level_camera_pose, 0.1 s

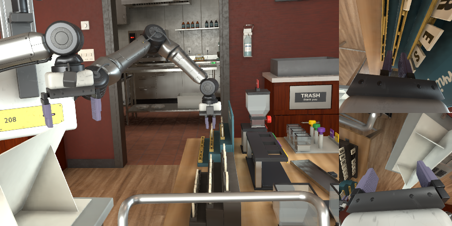R -223 150 760, 0 100 0, -89 0 -46, 94. L 166 363 1512, 0 100 0, 99 0 -12, 18. Base. Camera 508, -1 19 98, 100 5 0
R444538440500600500411500454094 L542591628500600500599500488018 B500500500

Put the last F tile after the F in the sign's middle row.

L541590613500600500599500488018
